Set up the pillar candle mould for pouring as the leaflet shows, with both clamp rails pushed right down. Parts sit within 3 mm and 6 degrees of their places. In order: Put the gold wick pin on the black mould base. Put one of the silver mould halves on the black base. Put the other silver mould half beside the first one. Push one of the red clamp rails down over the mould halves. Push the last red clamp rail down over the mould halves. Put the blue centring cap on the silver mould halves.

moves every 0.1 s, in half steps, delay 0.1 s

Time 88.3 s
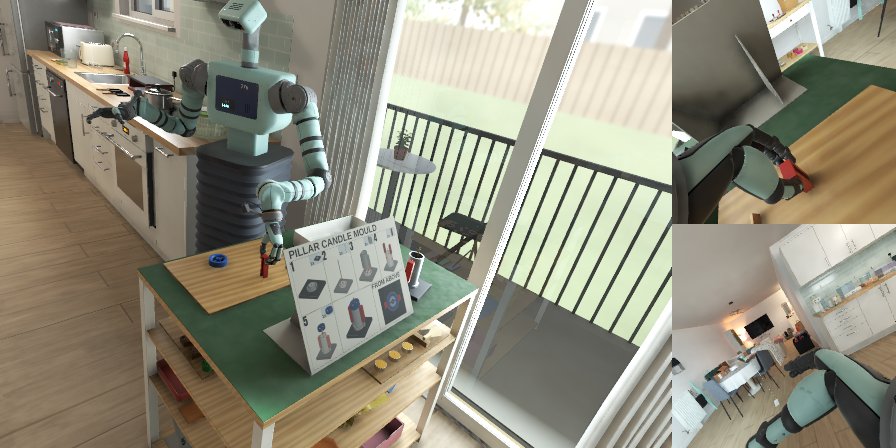C524 R317599613533521408406497465081t513490603i518589604m503590605e349622723 L475663524475597494430487571018t513477605i520448605m505446605e508622608

L499480501e504496496
L501464501
L504458502
L511460503
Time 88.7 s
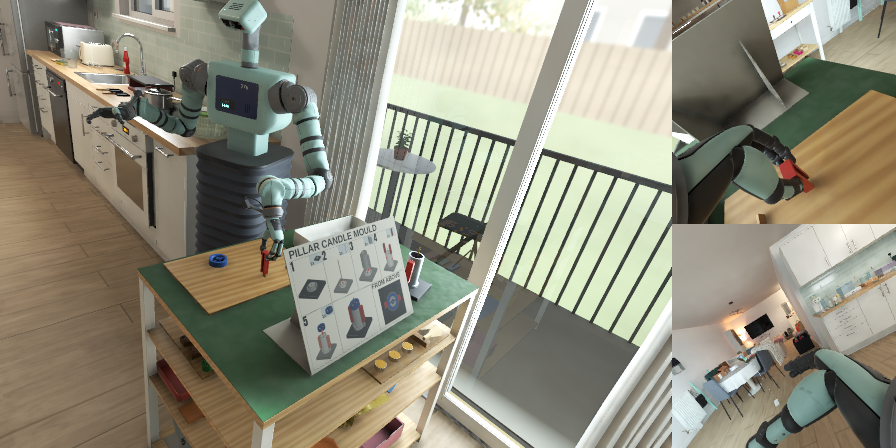C524 R317599613533521408406497465081t513490603i518589604m503590605e349622723 L475658524475597494431487571018t512477605i520448605m505446605e509621607

L528470507
L547480514497498500500
L568482519494496500500
L585482523494496500500t501494498e562482542
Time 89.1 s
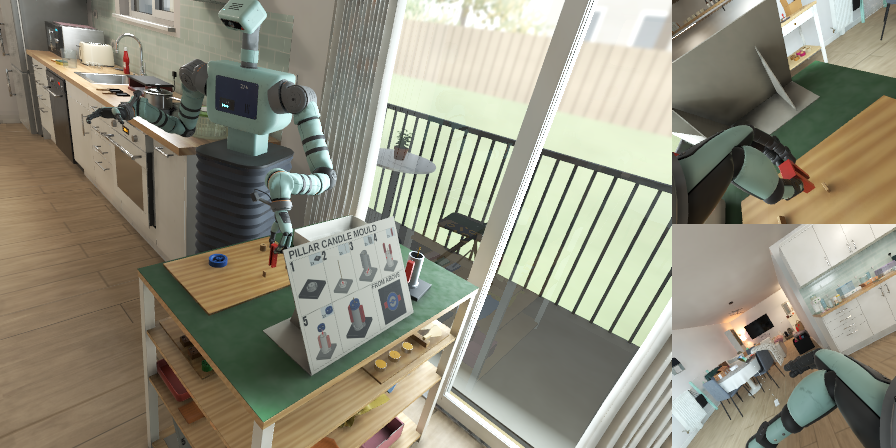C524 R316599613533520408406497465081t513490603i518589604m503590605e349622723 L483653526476597492430488570017t512477605i520448605m505446605e513620609

L595480525493496501500e568474546
L599476527493496501500
L598474528493494498500
L595474528493494498500
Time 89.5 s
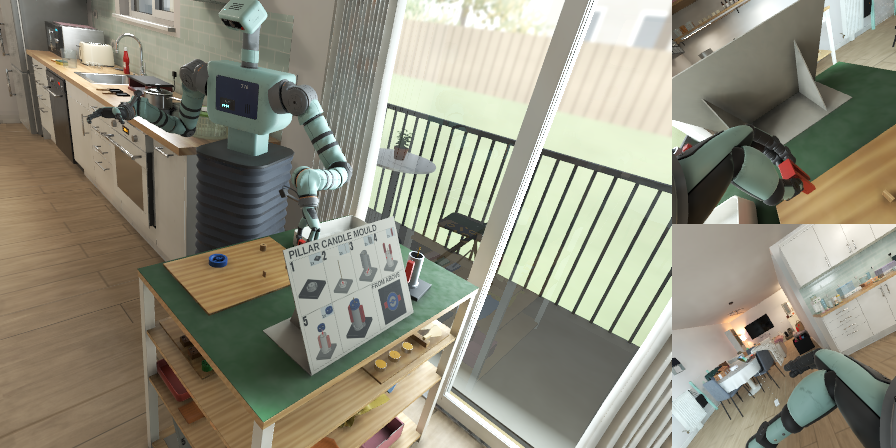C524 R317599613533520408406497465081t513490603i518589604m503590605e349622723 L504649531475596486428491568017t513477604i520448605m505446605e527616619

L595472528494496500500
L595470528494496500500
L593470529493496498500
L593468529492496500500
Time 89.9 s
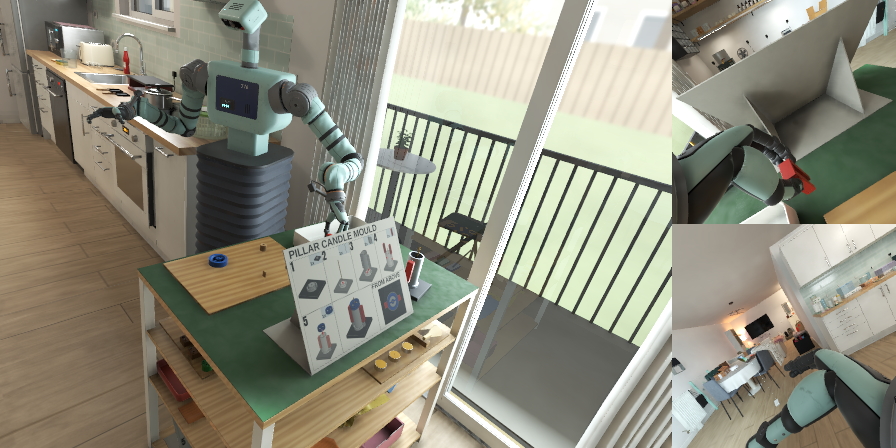C524 R317599613533520408406497465081t513490603i518589604m503590605e349622723 L525643537476595481425494566017t513477604i520448605m505446605e537609631

L592466530493494498500
L592464530493494498500
L592466530493496498500
L592466530493496498500
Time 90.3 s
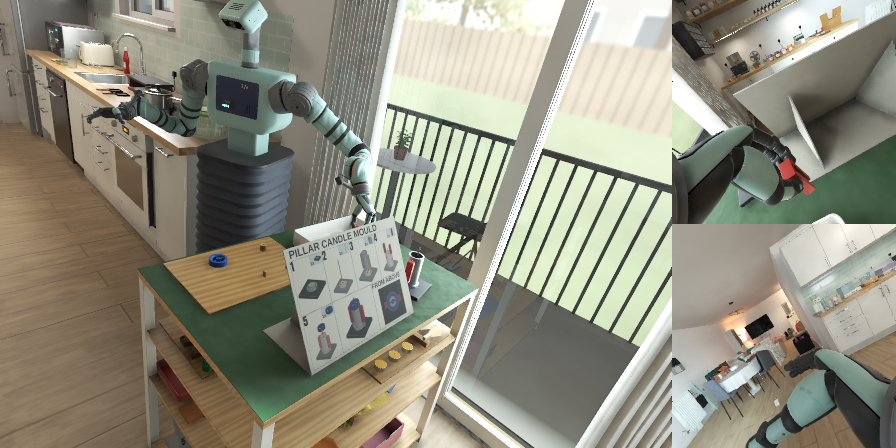C524 R317599613533520408406497465081t513490603i518589604m503590605e349622723 L546636543477594475423498564017t513477604i520448605m505446605e544601642

L592466530493494498500
L592468530493494498500
L592472528493496498500t502494499
L595476525493496498500
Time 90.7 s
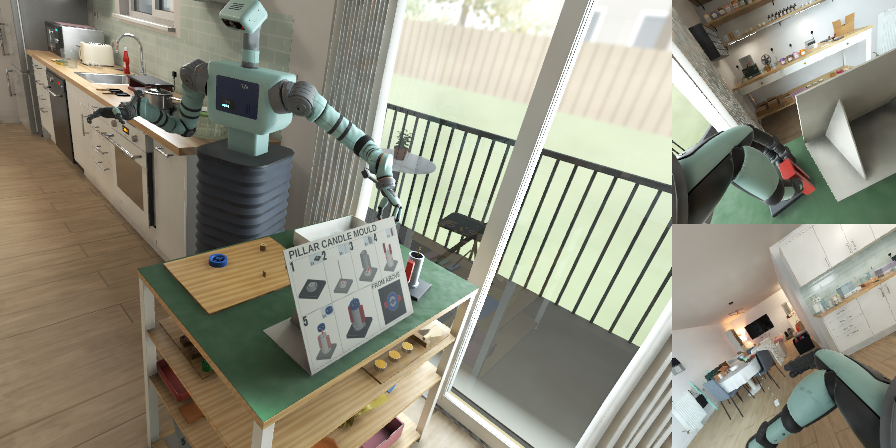C524 R317599613533520408406497465081t513490603i518589604m503590605e349622723 L567629549478593469421502561017t513477604i520448605m505446605e548595650

L598488522493494498500
L597500518493494498500
L590512510493496498500
L578522503495496497500
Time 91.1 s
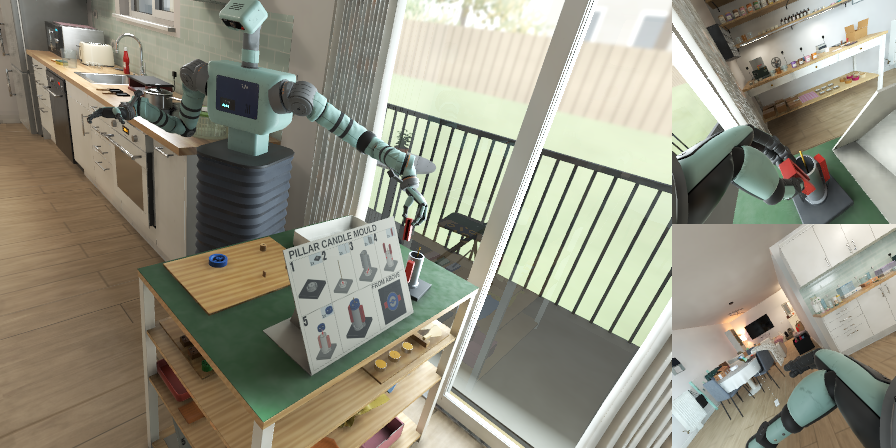C524 R317599613533520408406497465081t513490603i518589604m503590605e349622723 L589628554479591464419505559017t514477604i520448605m505447605e550591652

L557526497495496497500
L533526495
L512524492
L498520489
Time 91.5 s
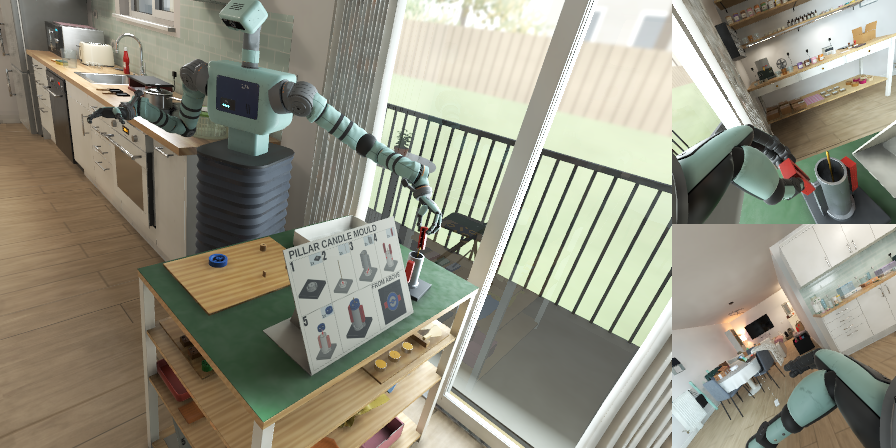C524 R317599613533521408406497465081t513490603i518589604m503590605e349622723 L600634553481590460418508557017t514477604i520448605m505447605e549592646

L493510493t500495499i499504499
hold
hold
hold
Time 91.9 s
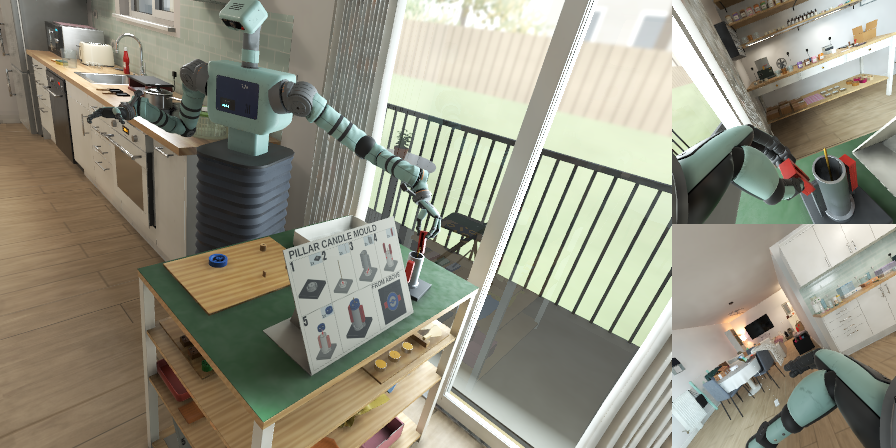C524 R317599613533521408406497465081t513490603i518589604m503590605e349622723 L600636552481590460418508557017t514477604i520448605m505447605e549594644

hold
hold
L497498497
hold
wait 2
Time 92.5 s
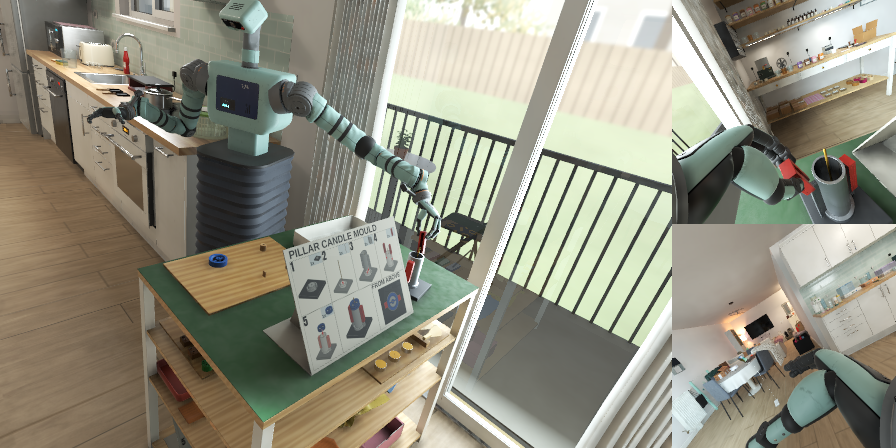C524 R317599613533520408406497465081t513490603i518589604m503590605e349622723 L600636552481590460418508557017t514477604i520448605m505447605e549594644

L494494503496496498500
L493494507495492497500
L494498505495494497500
L496502501496496498500
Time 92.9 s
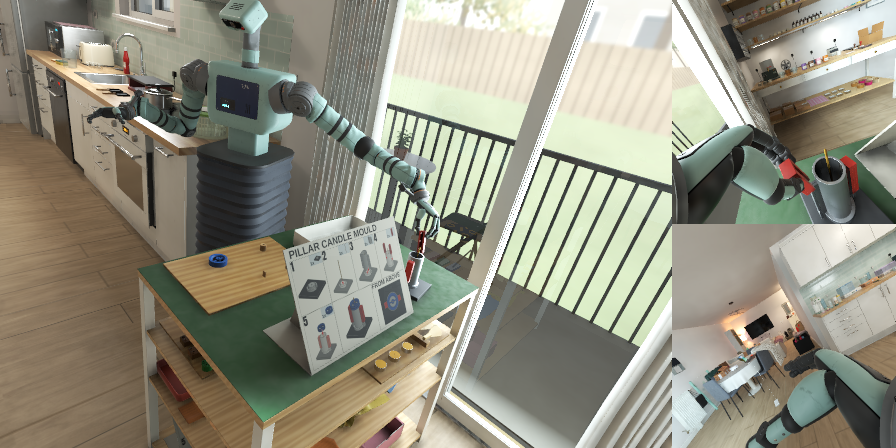C524 R317599613533521408406497465081t513490603i518589604m503590605e349622723 L599636552484589457416511554017t514477604i520448605m505447605e548595646

L496504498t499494499
L495504497
L496502496
L498498491
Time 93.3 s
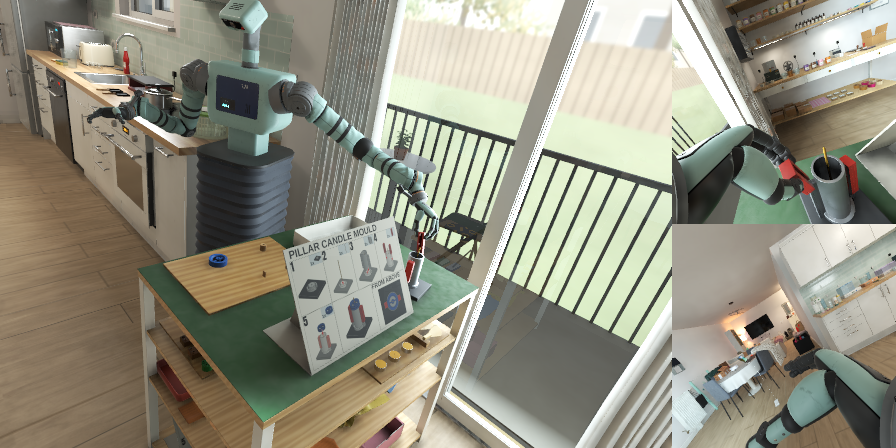C524 R317599613533520408406497465081t513490603i518589604m503590605e349622723 L599638552485588456416512553017t513477604i520448605m505447605e547597646

L500496492
L503496495503500500500
L502496493508500500500
L500496492513500502500
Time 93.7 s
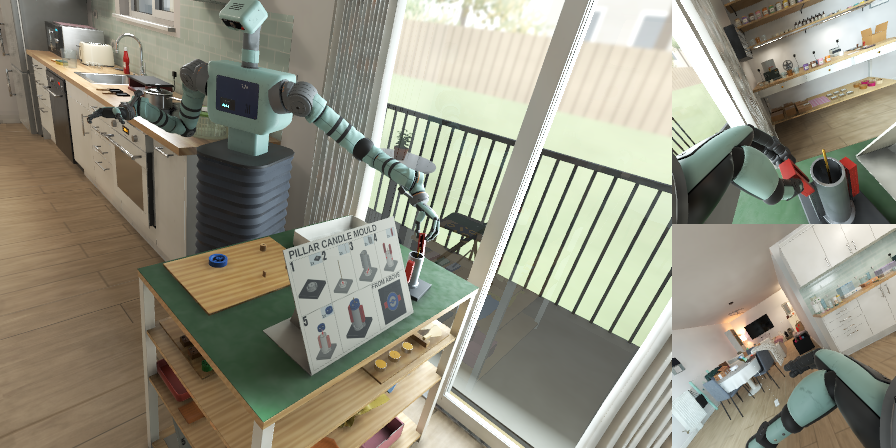C524 R317599613533520408406497465081t513490603i518589604m503590605e349622723 L599638551484589457416511553017t512477604i520448605m505447605e547597644

L501496489517500504500
L499496487520500504500
L501496486521500503500
L501496486521500503500
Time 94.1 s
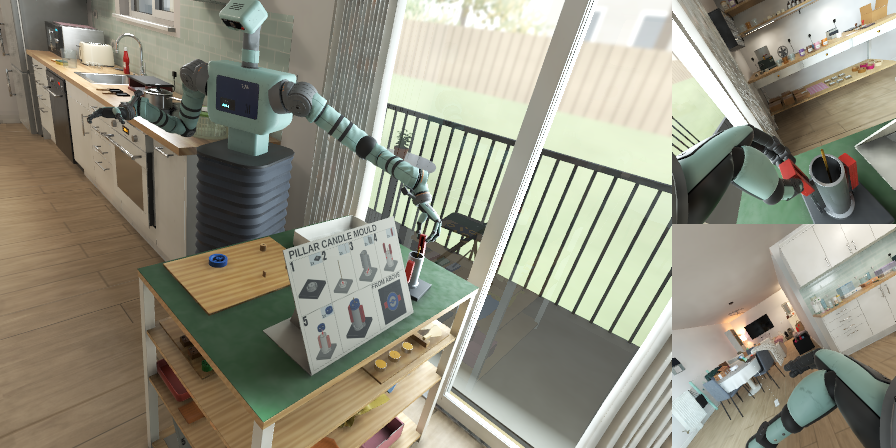C524 R317599613533520408406497465081t513490603i518589604m503590605e349622723 L599638548482593469416501554017t512477604i520448605m505447605e549593639

L499498490518500502500
L499500493515500502500
L499502493513500502500
L499502496511500501500
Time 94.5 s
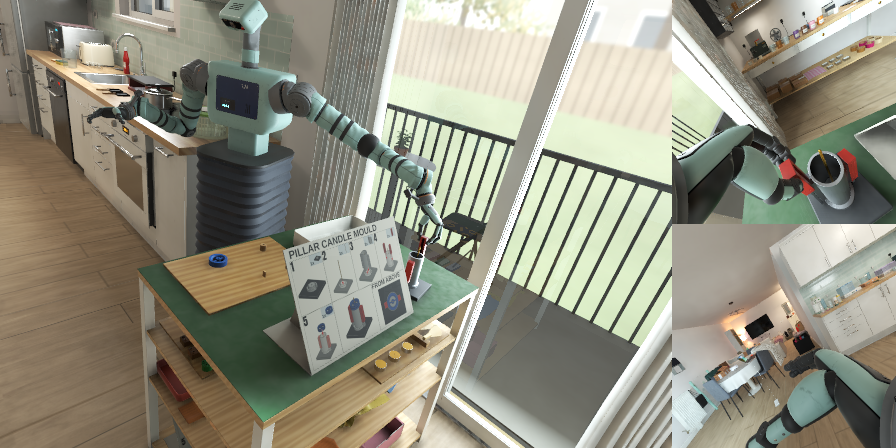C524 R317599613533521408406497465081t513490603i518589604m503590605e349622723 L600639547480596482416492553017t512477604i520448605m505447605e550589631

hold
Lt502494499
hold
hold
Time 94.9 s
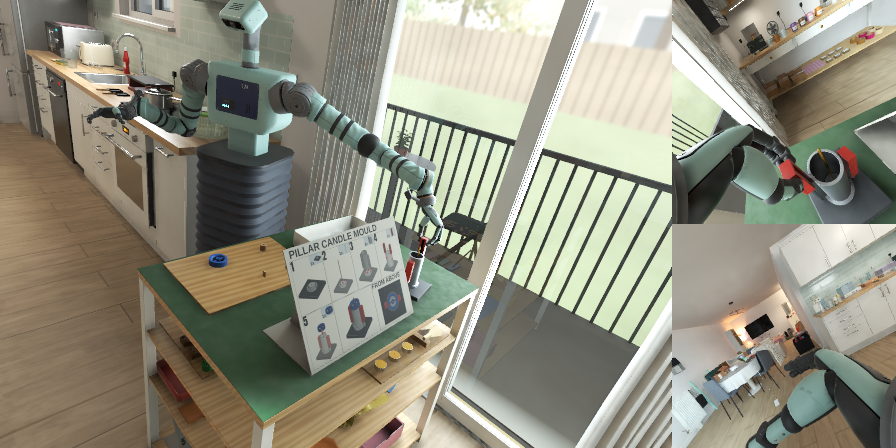C524 R317599613533521408406497465081t513490603i518589604m503590605e349622723 L600640546480597485416490553017t513477604i520448605m505447605e550588628

L497510500
L497524500
L499532499
L499534499
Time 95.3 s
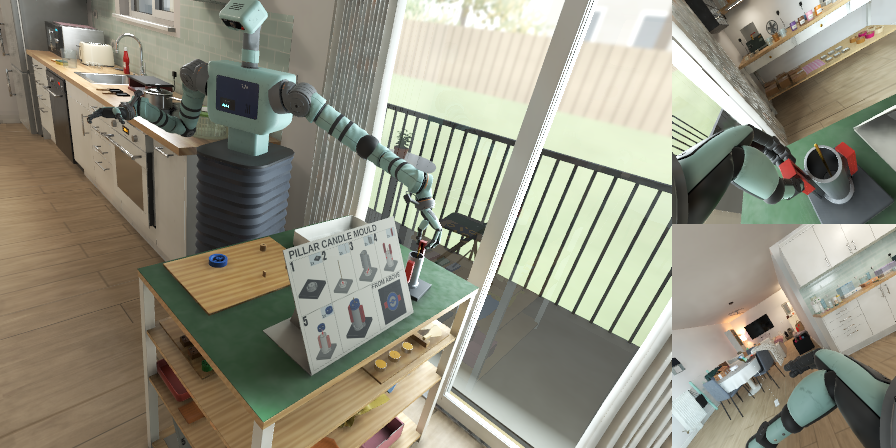C524 R317599613533521408406497465081t513490603i518589604m503590605e349622723 L600644546480597486416490553017t514477605i520448605m505447605e549590627

L497532500
L497528500
L499524501
L499520501
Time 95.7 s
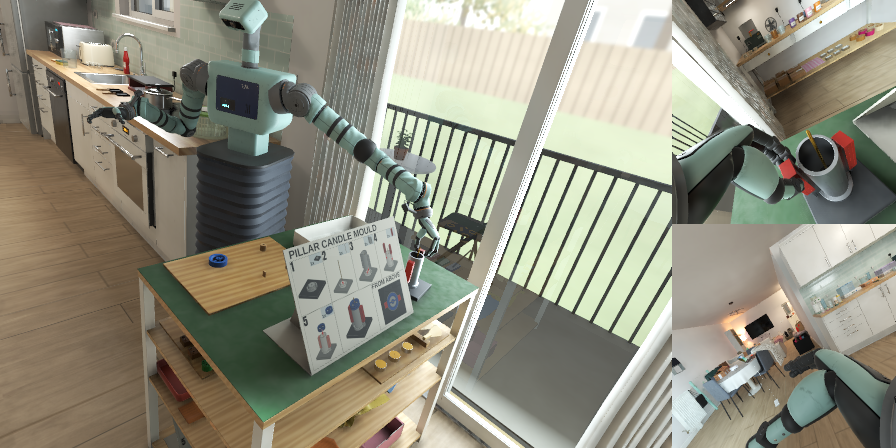C524 R317599613533521408406497465081t513490603i518589604m503590605e349622723 L600651546480597485416490553017t514477605i520448605m505447605e547593624

L497516500t500494499
L497510500
L497504500
L499500501
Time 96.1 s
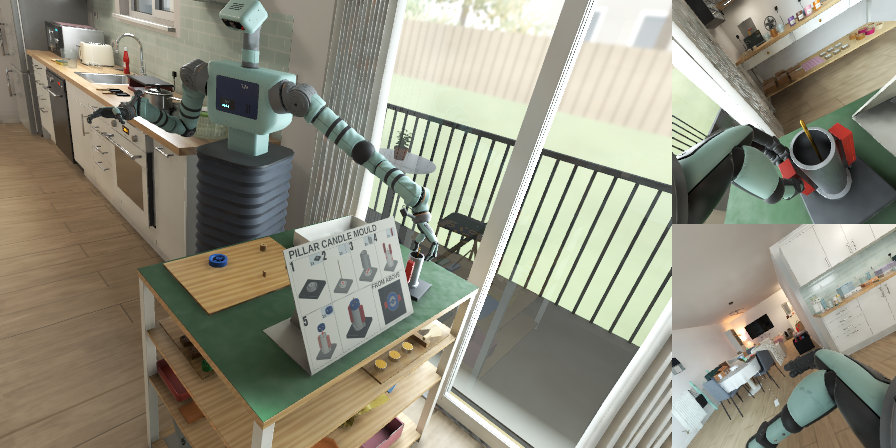C524 R317599613533521408406497465081t513490603i518589604m503590605e349622723 L600655546480597485416490553017t513477605i520448605m505447605e545594622

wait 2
Lt500497499i500502499m500501499
Lt500499500i500499500m500500501
Lt500501500m500499500
Lt500502500i500498500m500498500
Lt500502500i500498500m500497500
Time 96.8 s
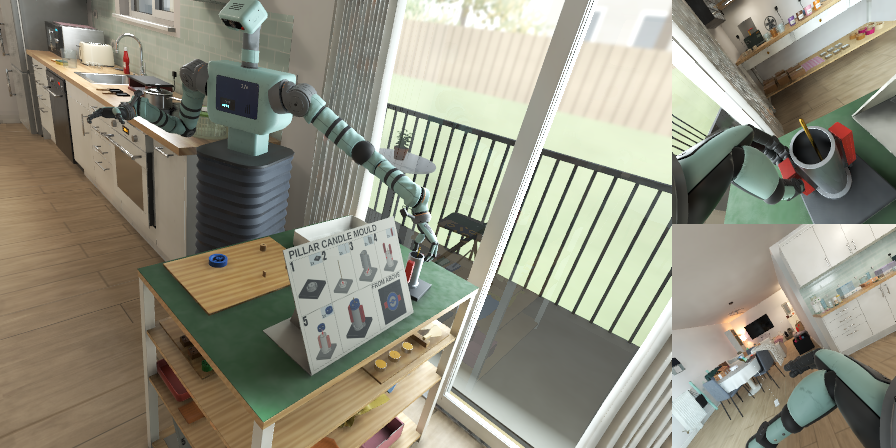C524 R317599613533520408406497465081t513490603i518589604m503590605e349622723 L600655546480597485416490553019t513478605i520447605m505446606e545595622

Lt500503500i500497500m500497500
Lt500503500i500494500m500496500
Lt500501500
Li500497500
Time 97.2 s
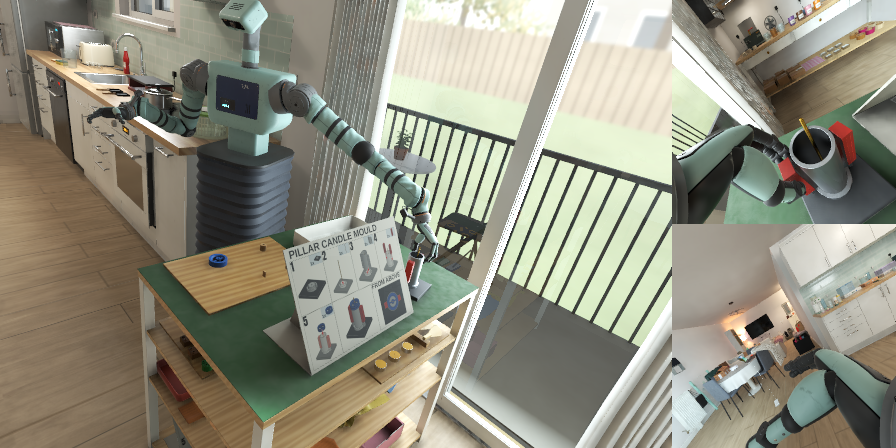C524 R317599613533521408406497465081t513490603i518589604m503590605e349622723 L600655546480597485416490553027t513481605i520442605m505442605e545595622

Lm500499500
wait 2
L504478504
L508462509
L504456513
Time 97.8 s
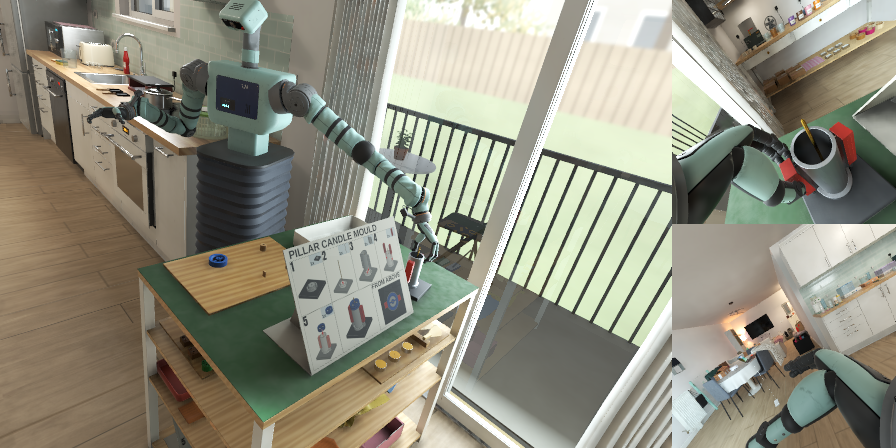C524 R317599613533521408406497465081t513490603i518589604m503590605e349622723 L601654547480597485416490553028t513481605i520441605m505441605e546594623

L495458515501502499500t500501500i500499500m500499500
L476462519503504497500
L455468522506504497500t500502500i500498500m500498500
L433470528507506496500
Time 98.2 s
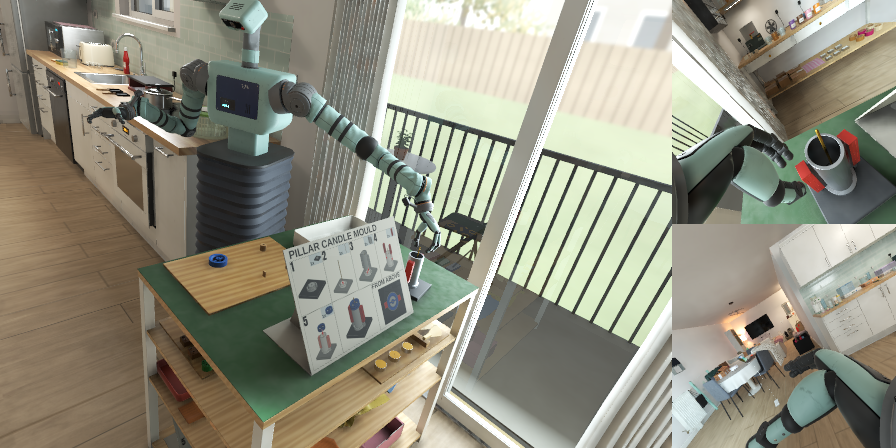C524 R317599613533521408406497465081t513490603i518589604m503590605e349622723 L599646550481597487416491554029t513481605i520440605m505440605e549591631

L415470534507508493500t500502500i500498500m500498500
L405468535509510492500t500502500i500498500m500498500
L401470533510510493500
L397478526510510493500t500502500i500498500m500498500
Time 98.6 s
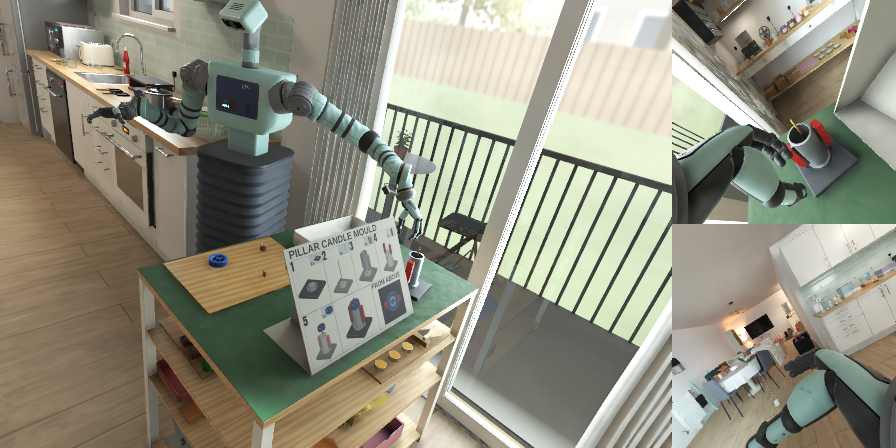C524 R317599613533521408406497465081t513490603i518589604m503590605e349622723 L583639557486599493419493558033t513483605i520438605m505438605e551588646

L393484518510510493500t500502500
L390490510510510493500t500503500i500498500m500497500
L391496501510510493500m500498500
L391504493510510493500t500503500i500497500m500497500
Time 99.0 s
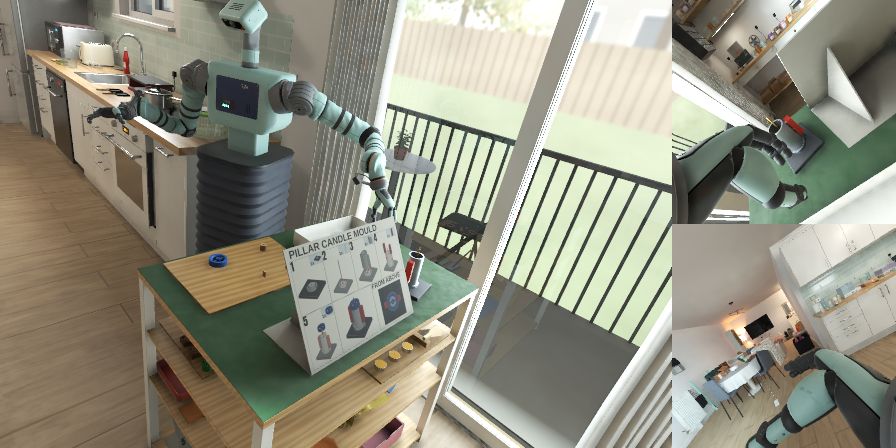C524 R317599613533520408406497465081t513490603i518589604m503590605e349622723 L561636562493600500423494563037t513486605i520436605m505435606e552586651

L393510489510510493500e503502452
L393514483510510493500t500503500i500497500m500498500
L392516479509510492500
L395518476509510492500t500503500i500497500m500498500
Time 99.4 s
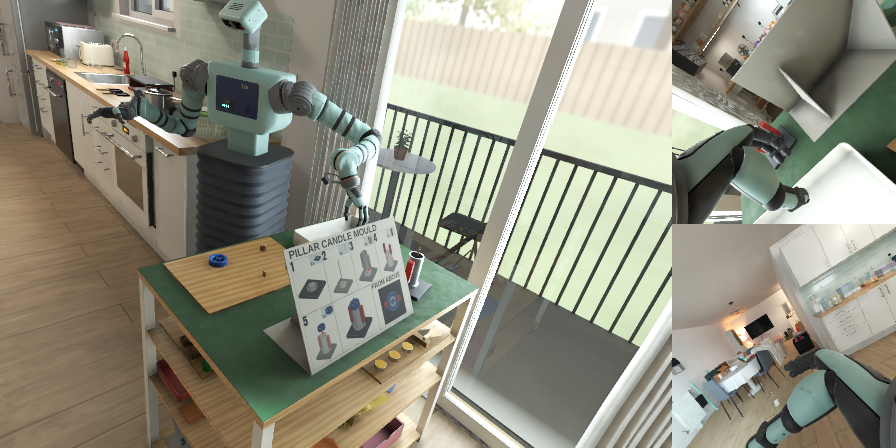C524 R317599613533520408406497465081t513490603i518589604m503590605e349622723 L538638560499600507427494568043t513488605i520433605m505433606e552587641

L397520475507510493500i500498500m500498500
L398522473506510492500t500503500i500497500m500497500
L400524472508510490500
L401526471509510492500t500503500i500498500m500497500
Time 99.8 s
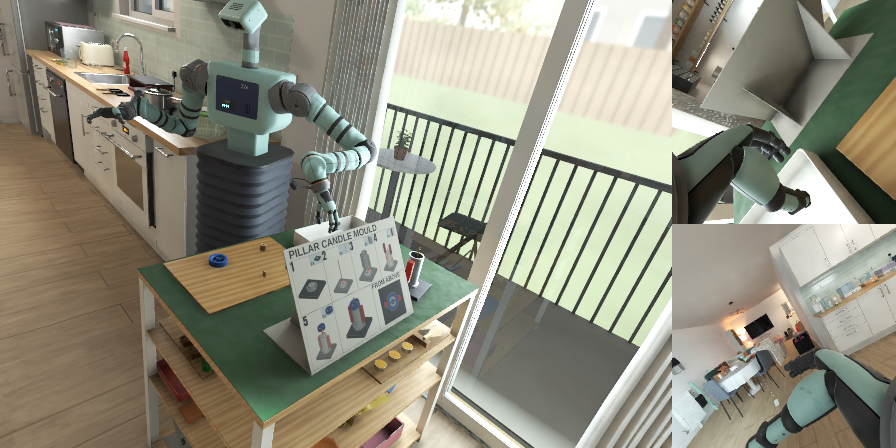C524 R317599613533521408406497465081t513490603i518589604m503590605e349622723 L515644555508599512432496573049t513491605i520430605m505430606e545595623

L400526469506510492500i500498500m500497500
L400526469506510492500t500503500i500498500
L400526469506510492500t500503500i500497500m500497500
L401528471505510490500
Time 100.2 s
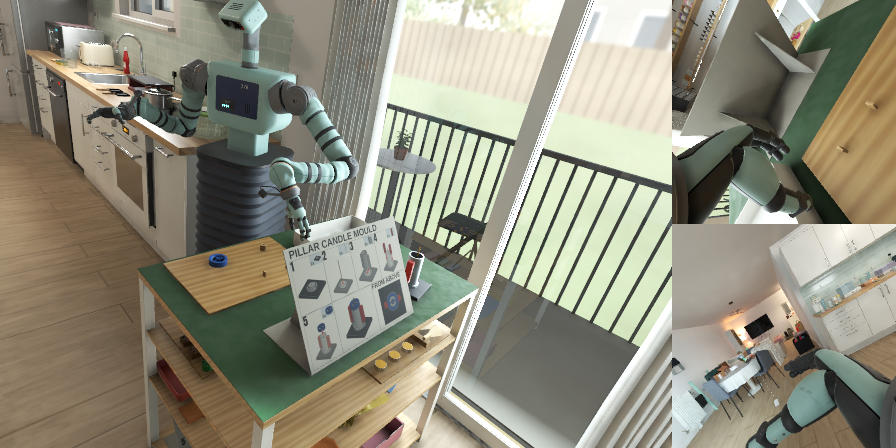C524 R317599613533521408406497465081t513490603i518589604m503590605e349622723 L494650549516597517437497578054t512494605i520427605m505427606e529608608

L402528472505510490500t500503500i500497500m500497500
L403526469505510490500
L404526471505510490500t500503500i500497500m500497500
L402526472505510490500
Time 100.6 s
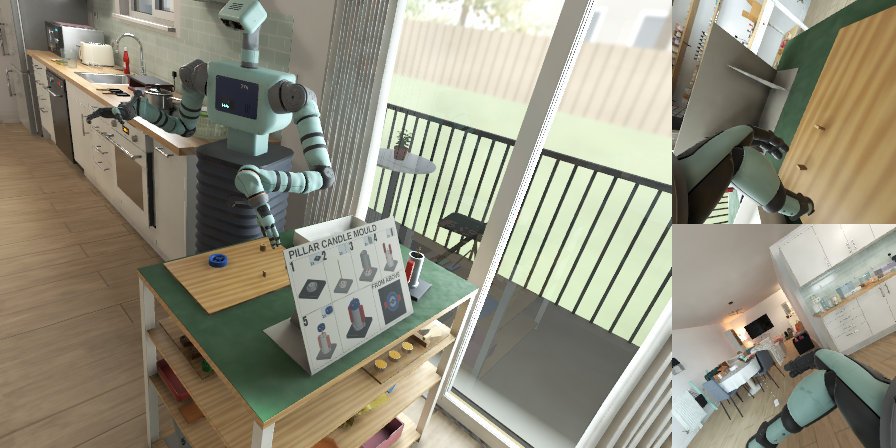C524 R317599613533521408406497465081t513490603i518589604m503590605e349622723 L472656542526594520443498582060t512497605i520424606m505424606e507616598

L401524473505510490500t500503500i500497500m500497500e405490454
L401522476503510492500e403480455
L402518478503508492500t500502500i500498500m500498500e400476464
L407512484503508492500e400474472
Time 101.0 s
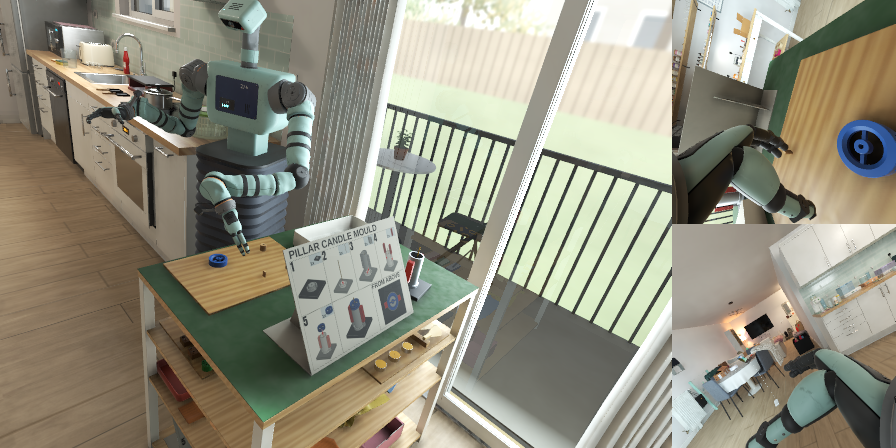C524 R316599613533521408406497465081t513490603i518589604m503590605e349622723 L450662536535591522449499586067t512500605i520421606m505421606e485615588

L417510488503508495500t500501500i500499500m500499500
L440504493502506496500
L462500497500504497500
L483498499
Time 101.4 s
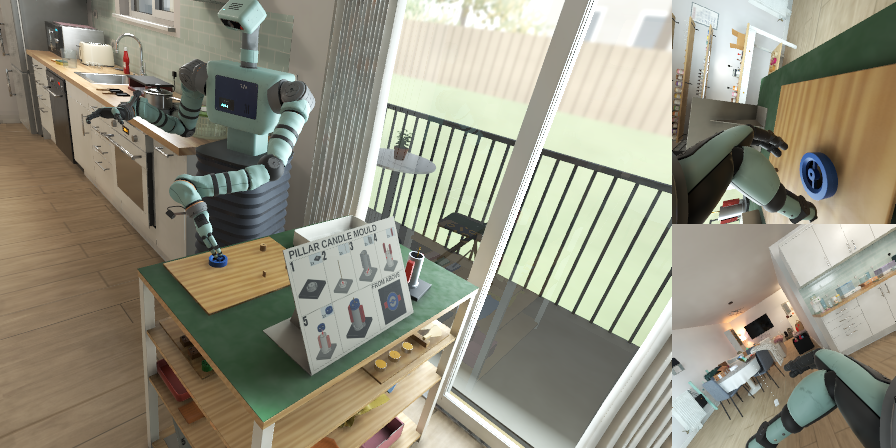C524 R316599613533521408406497465081t513490603i518589604m503590605e349622723 L432665533543588523453500588069t512502605i520420606m506420606e465609584

hold
hold
hold
hold
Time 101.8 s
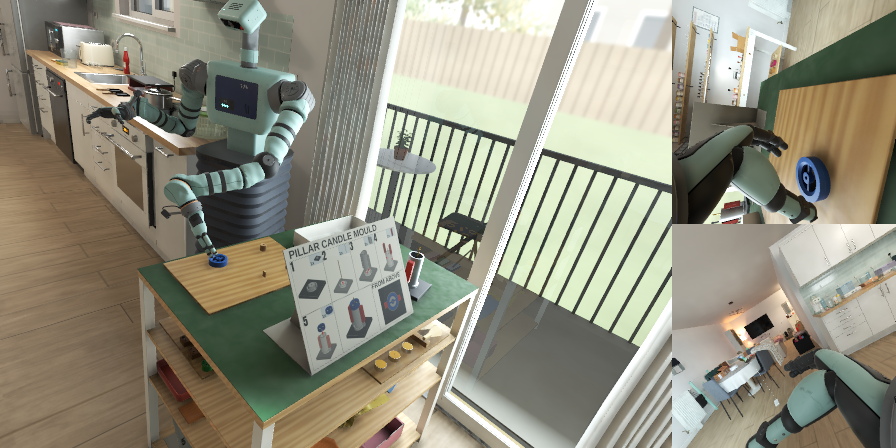C524 R316599613533520408406497465081t513490603i518589604m503590605e349622723 L430665533543587522454501589070t512502605i520420606m506420606e462608584

hold
L504500502
hold
L504498502
hold
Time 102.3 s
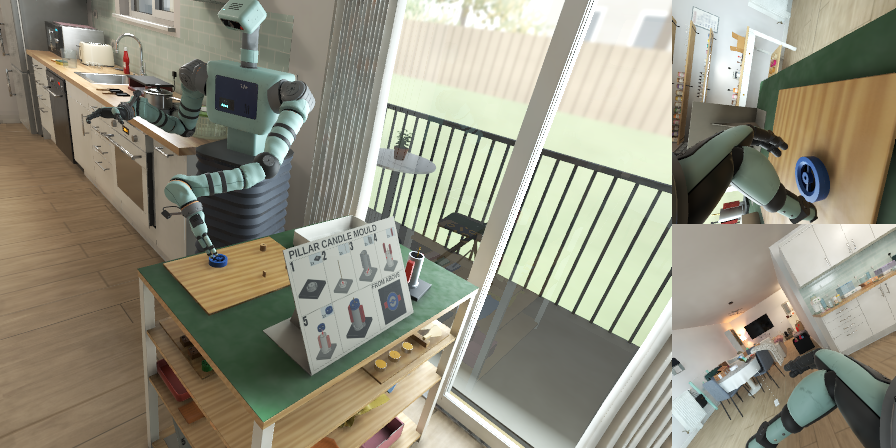C524 R316599613533520408406497465081t513490603i518589604m503590605e349622723 L430665533543588522454500589070t512502605i520420606m506420606e462608584

hold
L508510500501500501500
L517524501
L520532504
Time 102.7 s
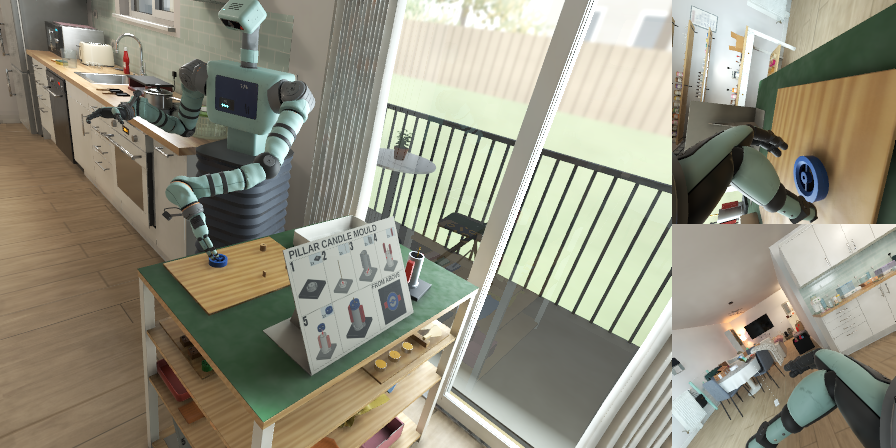C524 R316599613533520408406497465081t513490603i518589604m503590605e349622723 L431667533543588522454500589070t512502605i520420606m506420606e462608584

L519532507
L516530509
L514524509
L508510506
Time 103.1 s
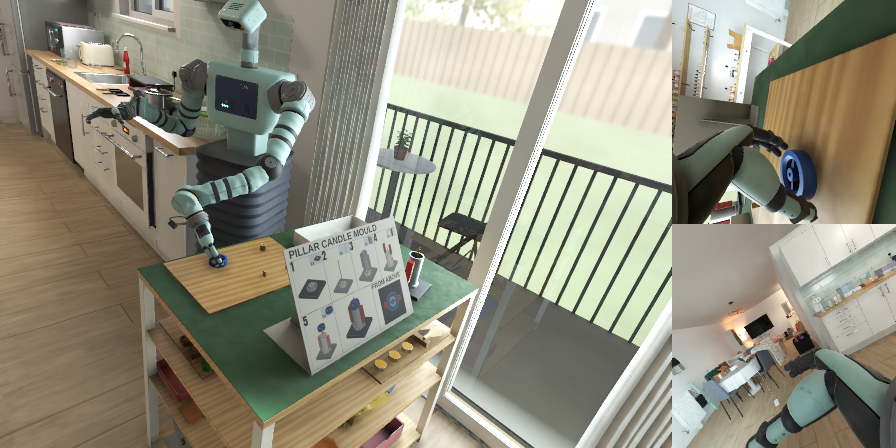C524 R316599613533521408406497465081t513490603i518589604m503590605e349622723 L435674534543588523454500589070t512502605i520420606m506420606e464610585

L504500502500502500500
hold
hold
Lt500498500i500502500m500502500
Lt500493500i500507500m500508500
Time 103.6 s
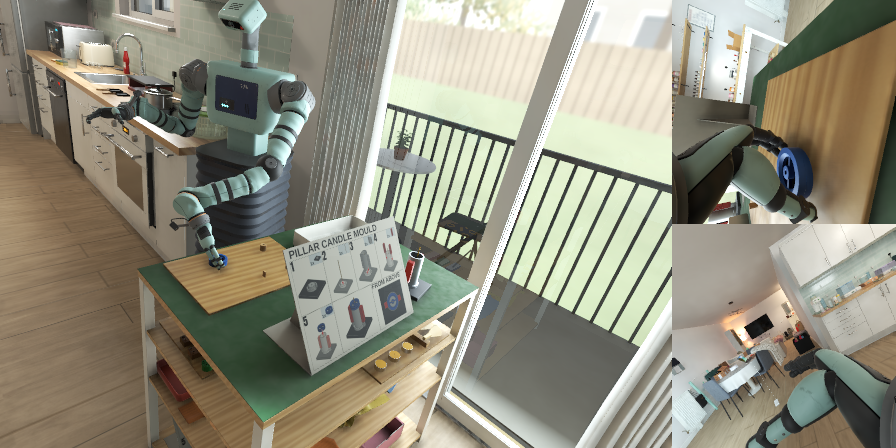C524 R316599613533520408406497465081t513490603i518589604m503590605e349622723 L436675535543587522455500589069t512502605i520420606m506420606e465610585

Lt500491500i500509500m500505500
Lt500497500i500504500m500505500
Lt500497500i500504500m500504500
Lt500499500i500501500m500501500
Lt500495500i500502500m500502499
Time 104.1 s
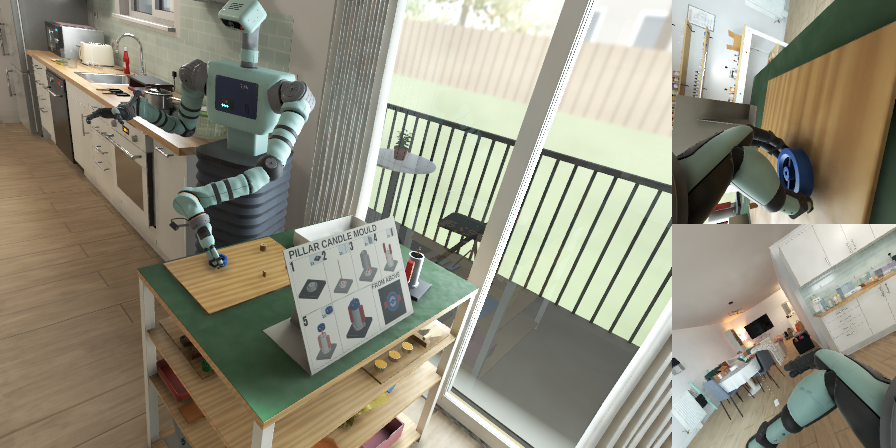C524 R316599613533520408406497465081t513490603i518589604m503590605e349622723 L436675535543588522455500589055t512495605i520427605m505427606e465610585

Li500502500
Li500503500m500503500
hold
Lt500496500m500503500
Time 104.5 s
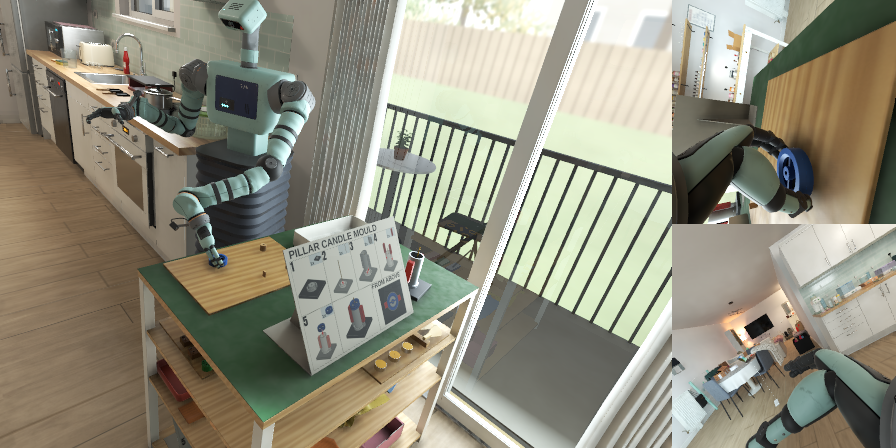C524 R316599613533521408406497465081t513490603i518589604m503590605e349622723 L436675535543588522455500589054t512494605i520427605m505427605e465610585

Li500503500
hold
L501496501
L504482502
L507468502
L522470504e534504496
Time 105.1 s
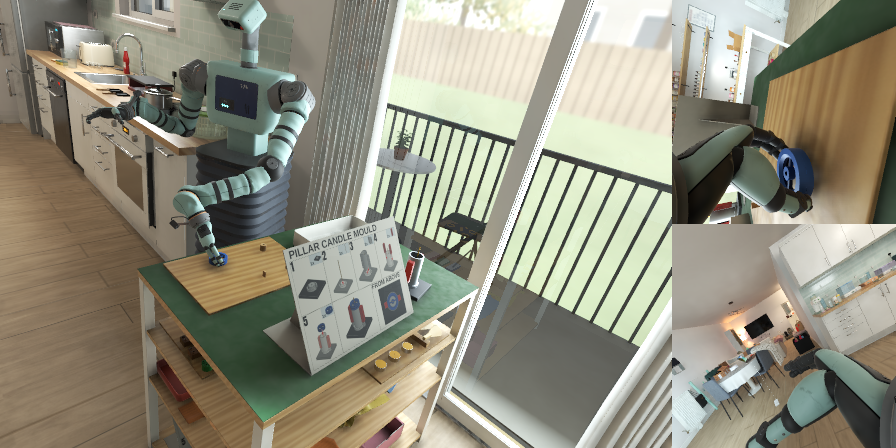C524 R316599613533520408406497465081t513490603i518589604m503590605e349622723 L436673535543588522455500589054t512494605i520427605m505428605e466611585

L538476506
L562480509
L583480512
L598480514
